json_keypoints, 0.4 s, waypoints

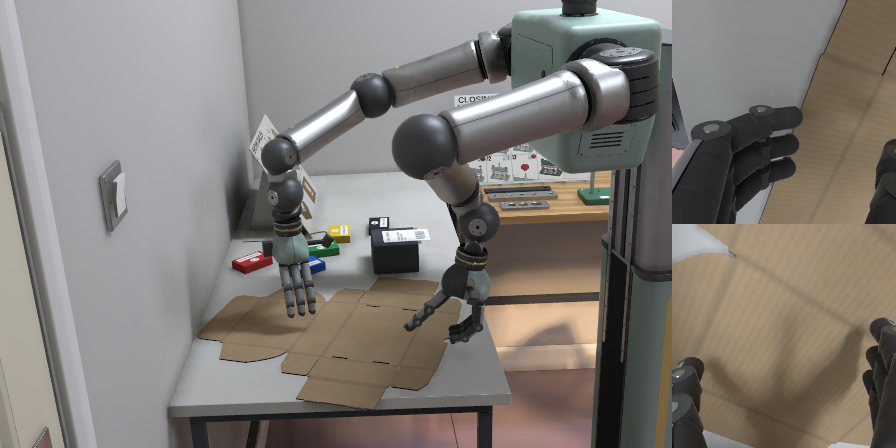R 618 -134 852, 0 0 -100, -18 98 0, 126, tips 0 -75 145, 23 74 147, 0 74 147, -23 74 147. L 317 103 844, 20 1 -98, 96 -20 20, 67, tips 0 89 138, 23 4 138, 0 4 138, -23 4 138. Base. Camera 657 1471 1598, -8 -94 -34, -99 11 -6
{"right": {"points": [617.7, -134.1, 971.6, 630.8, -205.7, 851.4, 604.9, -61.9, 851.7], "thumb": [0.0, -75.4, 145.1], "index": [23.0, 73.7, 146.7], "middle": [0.0, 73.7, 146.7], "ring": [-23.0, 73.7, 146.7]}, "left": {"points": [292.9, 102.6, 961.7, 359.0, 94.7, 852.7, 275.1, 112.0, 835.6], "thumb": [0.0, 88.7, 138.1], "index": [23.0, 3.7, 137.9], "middle": [0.0, 3.7, 137.9], "ring": [-23.0, 3.7, 137.9]}, "base": [0.0, 0.0, 0.000]}

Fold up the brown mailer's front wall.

{"right": {"points": [618.3, -134.8, 970.3, 631.3, -206.4, 850.2, 605.5, -62.6, 850.5], "thumb": [0.0, -75.3, 145.1], "index": [23.0, 73.6, 146.8], "middle": [0.0, 73.6, 146.8], "ring": [-23.0, 73.6, 146.8]}, "left": {"points": [294.0, 101.2, 962.0, 359.7, 93.3, 852.9, 276.4, 110.5, 836.0], "thumb": [0.0, 89.4, 138.8], "index": [23.0, 4.1, 138.0], "middle": [0.0, 4.1, 138.0], "ring": [-23.0, 4.1, 138.0]}, "base": [0.2, -0.1, 0.000]}
